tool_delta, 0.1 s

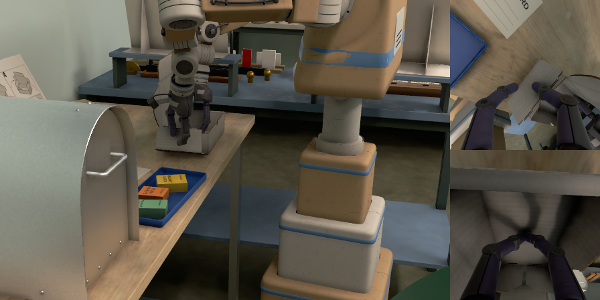R -82 561 1739, -6 96 -27, 98 1 -19, 0, tips 0 -5 145, 0 5 146. L -118 504 1536, -12 93 35, -49 -36 79, 22, tips 0 20 146, 0 -19 146. Base. Camera 580, 1 33 94, 100 -2 0

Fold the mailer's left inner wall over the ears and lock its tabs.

R500499502500500500500t500515493i500476487 L501500501500500500503t500502501i500500500 B500500500
